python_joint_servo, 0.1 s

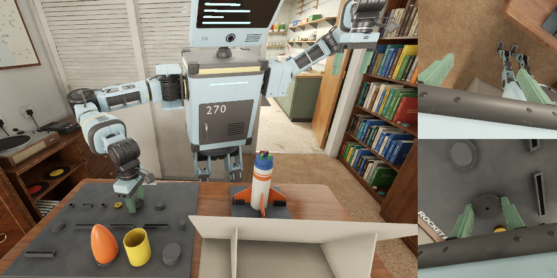R joints 93 78 -100 114 -100 74 -28, 370 -416 28, 1 -1 -100, 91 -41 1, 47. L joints 3 118 42 106 -53 109 -145, 317 392 421, 0 0 -100, 0 -100 0, 110. Torso joints 501. Base. Camera 910 -275 521, -87 20 -45, 23 97 -2
right.servo_j([1.631, 1.353, -1.746, 1.988, -1.743, 1.298, -0.483])
right.gripper.move(0.047)
left.servo_j([0.045, 2.067, 0.728, 1.843, -0.917, 1.894, -2.534])
left.gripper.move(0.110)
torso.move(0.501)
base.move(0.000, 0.000, 0.000)

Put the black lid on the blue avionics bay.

right.servo_j([1.643, 1.357, -1.734, 1.997, -1.731, 1.321, -0.481])
right.gripper.move(0.041)
